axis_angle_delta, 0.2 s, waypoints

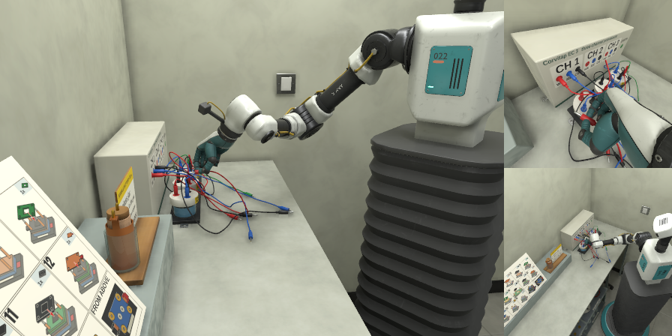R 400 -512 157, 44 2 -90, -22 -97 -13, 0, tips 21 35 106, 19 55 108, 6 45 62, -10 43 56, -22 42 51. Base. Camera 1002 259 512, -69 -65 -33, -69 73 0

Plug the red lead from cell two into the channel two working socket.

position: -2.3 -5.2 0.7; rotation: 0.00 0.25 -0.97 10.6; gripper: 0.0; thumb: 0.1 1.2 -0.6; index: 0.3 -1.1 -0.7; middle: 0.0 0.0 -0.1; ring: 0.0 0.0 0.0; little: 0.0 0.0 0.0
base: 0.0 0.0 0.0
